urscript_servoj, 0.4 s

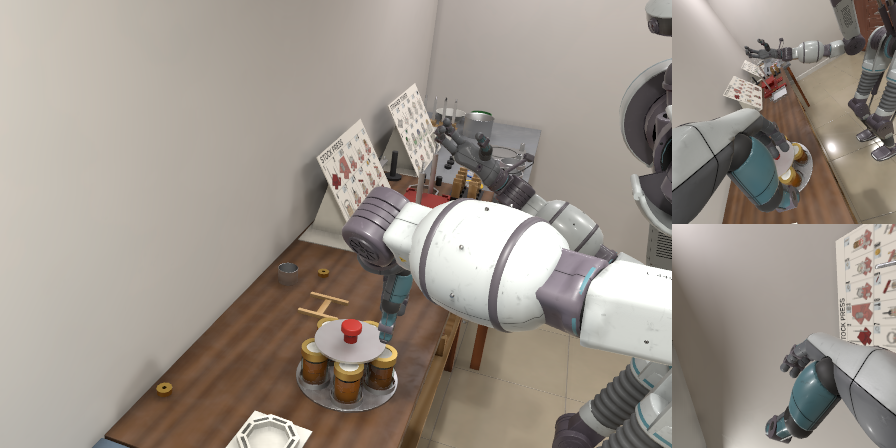R joints 0 5 21 128 129 -34 22, 495 -283 389, 24 66 71, 94 -35 1, 80, tips 21 7 153, 33 108 155, 9 108 155. L joints 117 90 -106 115 121 -67 -67, 481 423 266, 1 0 -100, -13 99 -1, 60, tips 21 -17 153, 34 -98 154, 9 -98 154. Torso joints 523. Base. Camera 307 1305 862, 27 -86 -43, -94 -33 7
servoj([0.0008, 0.0898, 0.3617, 2.2377, 2.2484, -0.5884, 0.3811]) # right
rq_move(83) # right
set_thumb([0.021, 0.007, 0.153]) # right
set_index([0.033, 0.108, 0.155]) # right
set_middle([0.009, 0.108, 0.155]) # right
servoj([2.0395, 1.5760, -1.8543, 1.9996, 2.1200, -1.1659, -1.1725]) # left
rq_move(126) # left
set_thumb([0.021, -0.017, 0.153]) # left
set_index([0.034, -0.098, 0.154]) # left
set_middle([0.009, -0.098, 0.154]) # left
set_torso([0.523])
set_base([0.000, 0.000, 0.0000])

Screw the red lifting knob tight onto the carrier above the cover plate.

servoj([0.0007, 0.0888, 0.3618, 2.2383, 2.2487, -0.5886, 0.3809]) # right
set_index([0.034, 0.108, 0.154]) # right
set_middle([0.009, 0.109, 0.155]) # right
servoj([2.0387, 1.5754, -1.8538, 1.9988, 2.1210, -1.1688, -1.1747]) # left
set_thumb([0.021, -0.018, 0.153]) # left
